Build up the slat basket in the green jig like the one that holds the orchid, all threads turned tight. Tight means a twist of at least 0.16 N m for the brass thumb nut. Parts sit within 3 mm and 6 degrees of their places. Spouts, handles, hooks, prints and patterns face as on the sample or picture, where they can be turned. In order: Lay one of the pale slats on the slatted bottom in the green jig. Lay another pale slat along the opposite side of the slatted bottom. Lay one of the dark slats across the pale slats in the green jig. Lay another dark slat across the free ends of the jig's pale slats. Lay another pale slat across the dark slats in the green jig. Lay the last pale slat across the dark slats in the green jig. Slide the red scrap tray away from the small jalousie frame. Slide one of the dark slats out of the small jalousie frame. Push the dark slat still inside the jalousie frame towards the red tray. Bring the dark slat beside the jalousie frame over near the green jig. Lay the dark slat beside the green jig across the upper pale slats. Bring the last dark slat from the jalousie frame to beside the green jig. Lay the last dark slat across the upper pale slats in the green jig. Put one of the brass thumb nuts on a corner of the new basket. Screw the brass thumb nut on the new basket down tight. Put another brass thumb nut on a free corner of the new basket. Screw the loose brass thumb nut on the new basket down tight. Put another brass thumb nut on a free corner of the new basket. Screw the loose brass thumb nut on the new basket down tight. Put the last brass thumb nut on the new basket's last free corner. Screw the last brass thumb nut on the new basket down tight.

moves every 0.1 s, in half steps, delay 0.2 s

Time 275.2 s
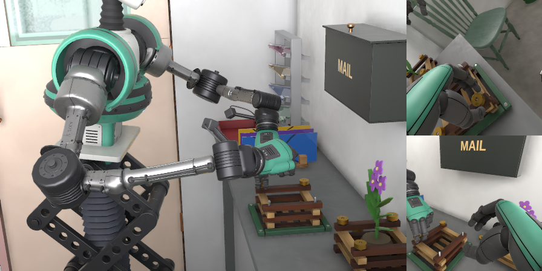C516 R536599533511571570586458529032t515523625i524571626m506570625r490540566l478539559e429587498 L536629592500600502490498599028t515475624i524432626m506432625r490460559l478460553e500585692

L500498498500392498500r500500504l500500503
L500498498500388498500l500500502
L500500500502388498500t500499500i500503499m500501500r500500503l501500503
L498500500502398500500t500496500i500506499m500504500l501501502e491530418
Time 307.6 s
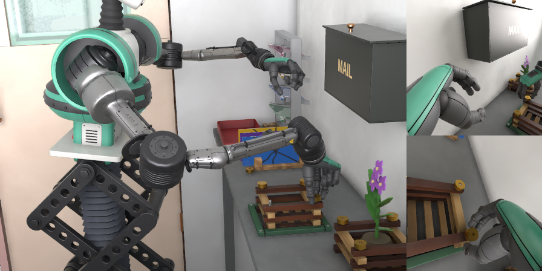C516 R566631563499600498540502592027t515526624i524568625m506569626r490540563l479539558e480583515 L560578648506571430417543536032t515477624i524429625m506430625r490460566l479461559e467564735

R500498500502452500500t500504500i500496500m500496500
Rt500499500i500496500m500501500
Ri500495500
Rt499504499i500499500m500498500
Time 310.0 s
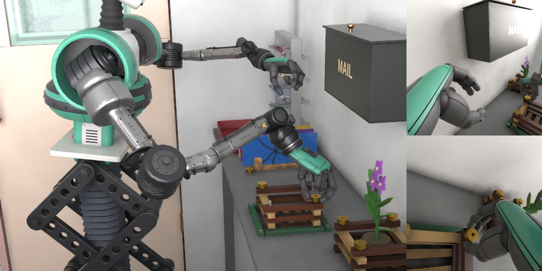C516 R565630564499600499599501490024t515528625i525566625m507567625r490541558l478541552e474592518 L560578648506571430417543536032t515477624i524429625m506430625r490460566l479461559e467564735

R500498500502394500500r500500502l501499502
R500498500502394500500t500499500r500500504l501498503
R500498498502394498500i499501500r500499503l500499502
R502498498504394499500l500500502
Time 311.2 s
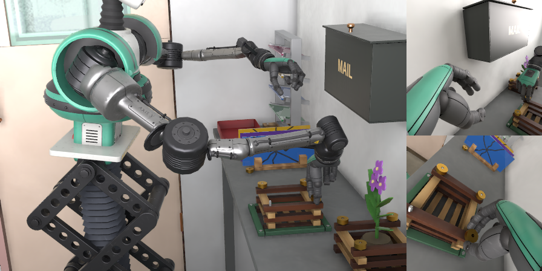C516 R565630563499600500503501600021t515528625i524563626m506564626r490540566l478539560e488580521 L560578649506571430417543536032t515477624i524429625m506430625r490460566l479461559e467564735

Rt500511497i499497498m500494498r500500497l501500497
Rt500509498i499496499
R500498498r500500497
Rr500500497l501500498
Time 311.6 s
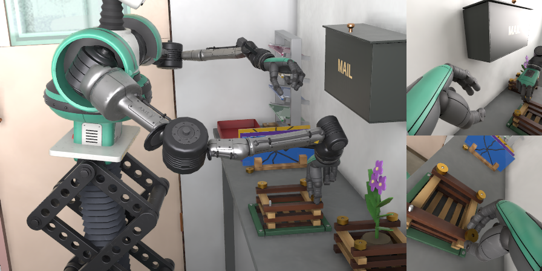C516 R566631563499600499503501600019t515530624i524563625m507564625r490540564l479539557e488580521 L560578649506571430417543536032t515477624i524429625m506430625r490460566l479461559e467564735

Rl501500498
Rr500500497l500500498
Rr500501497l500500498
R500498500500514500500
R500498500500544500500r500501498l500501498
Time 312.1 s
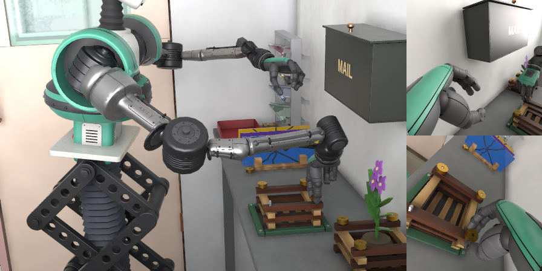C516 R566630563499600499503501600019t515530624i524564625m507564626r490540560l479540554e488580521 L560578649506571430417543536032t515477624i524429625m506430625r490460566l479461559e467564735

R500500498500572498500
R498500498500592498500
R498500498500600500500t500509498i499495499m499494498r500501499l500501498
R500500500500602500500t501510497m499493497
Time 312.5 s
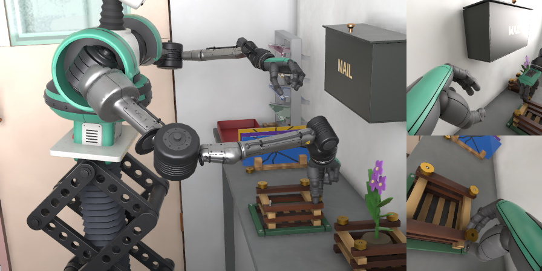C516 R566631563499600499539501592018t515530624i524564625m507564626r490541558l478540553e479583513 L560578649506571430417543536032t515477624i524429625m506430625r490460566l479461559e467564735

R500500500500602500500t501511497i499493498m499492497r500501499
R498500500500604498500r500501499
R498500500500606500500
R500500500500606500500t500510497r500501499
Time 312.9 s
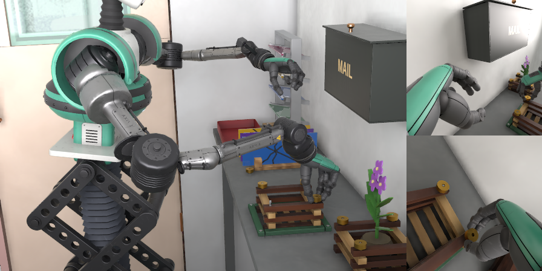C516 R565631563499600500591501541018t516531624i524564625m506564625r490542557l478541551e472586510 L560578649506571430417543536032t515477624i524429625m506430625r490460566l479461559e467564735

R500498500498602500500
R498498500498592500500e532524559
R498498500498570500500t500506498i499496499m500496498
R500498500498540500500t500501500i500499500m500499500
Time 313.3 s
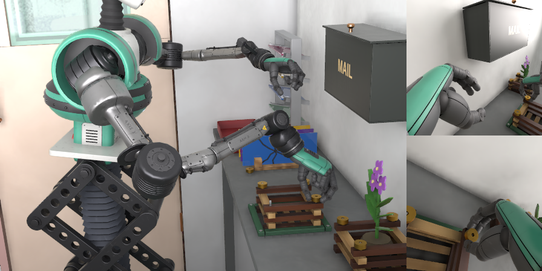C516 R566630564500600500592500461018t515530624i524563625m506563625r490543556l478541551e476593520 L560578649506571430417543536032t515477624i524429625m506430625r490460566l479461559e467564735

R500498500500502502500t500499500i500501500m500501500
R498498500500460502500t500499500i500502500m500502500
R498500500500428500500t500499500i500503500m500502500
R498500500500406500500t500498500i500503500m500503500
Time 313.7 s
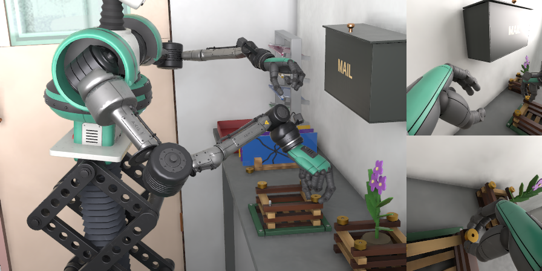C516 R566630564499600500587501451021t516528625i524564625m506564626r490543556l478541551e477593522 L560578649506571430417543536032t515477624i524429625m506430625r490460566l479461559e467564735

R500500500502396500500t500497500i500503500m500504500e476460438
R500498500502394500500r500499502l500499501
R500498498502396500500l501498503
R500498498502398498500r500498506l501498505
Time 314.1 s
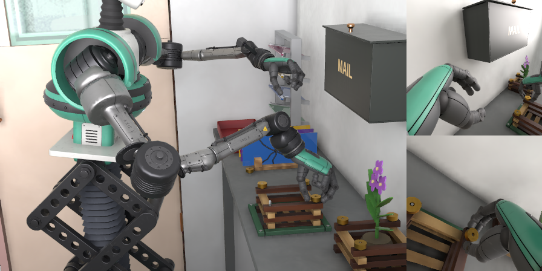C516 R565631563498600498596502527027t515526624i524568625m506568626r490542556l478541551e472586510 L560578648506571430417543536032t515477624i524429625m506430625r490460566l479461559e467564735

R502498498504398499500r500499504
R502498500502396500500
R502498502502398500500t500504500i500496500m501496500r500500505l500500504
R500498502502408500500t500505500i500495500m501495500l500500504
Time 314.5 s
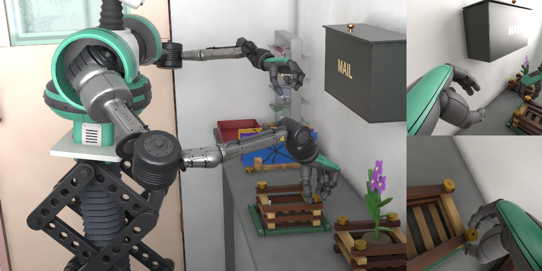C516 R565631563499600499560502580028t515525624i524568625m506569626r490541561l479539556e478582512 L560578648506571430417543536032t515477624i524429625m506430625r490460566l479461559e467564735

R500498500502428500500m500494500
R500498500502460500500t499505500i500495500m500494500
R500498500500486500500t499499500i500497500m500499500
Rt499505499i499498500m500498499
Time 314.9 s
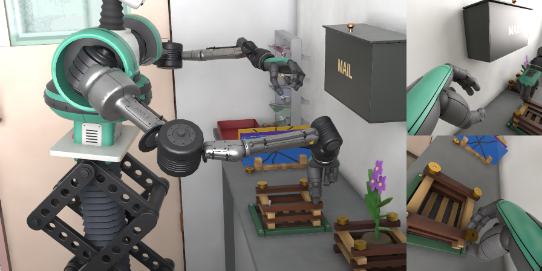C516 R566631563499600500505500600021t516528625i524564625m506564626r490541566l478539560e488579521 L560578649506571430417543536032t515477624i524429625m506430625r490460566l479461559e467564735

Rt500510497i499497499m500496498r500500497l501500498
R500500498500510500500t500513496i499496498m500494497
R500500500500538500500l501500497
R500498500500566500500t500512497i499494498m499493497r500500497l501500497
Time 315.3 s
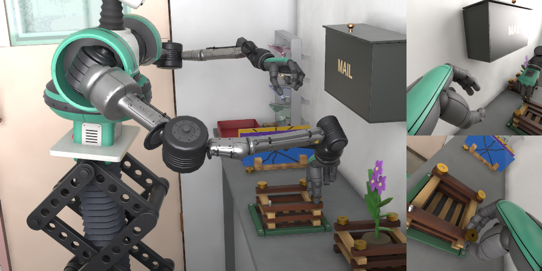C516 R565631563499600499503501600019t516529625i524563626m507564626r490541565l479539559e488579520 L560578649506571430417543536032t515477624i524429625m506430625r490460566l479461559e467564735

R500498498498588500500
R500498498498600498500r500500497l500500498
R498500500500602498500r500500497l500500498
R500500500502602498500e461526489
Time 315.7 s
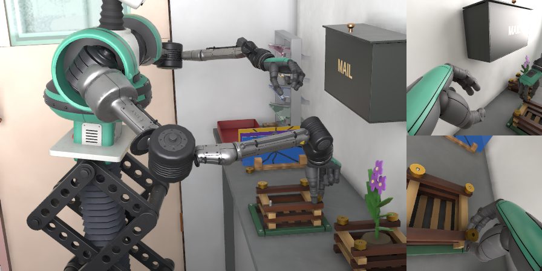C516 R566631563499600498560502580018t515531624i524563625m506564625r491541561l479539555e477582511 L560578649506571430417543536032t515477624i524429625m506430625r490460566l479461559e467564735

R500500500502602500500r499501497l500501498
R500500500500606500500
R500500500498606500500
R500498498498604500500r500501498l500501499
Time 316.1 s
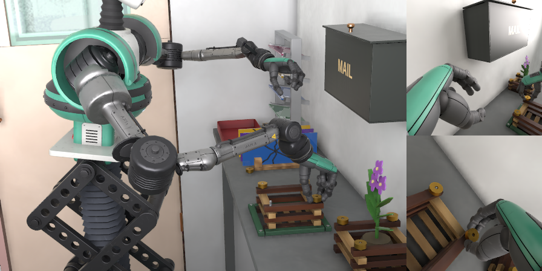C516 R565631564499600500596501528017t515531624i524563625m506564625r490541558l479540553e472588512 L560578649506571430417543536032t515477624i524429625m506430625r490460566l479461559e467564735

R500498498500594500500
R498498498498578500500t501508498i499496499m500494498r500501499
R498498498498546500500t500502500i500499500m500498500r500500501
R498498500498512500500t499500500i500501500m500501500r500499501l500499501
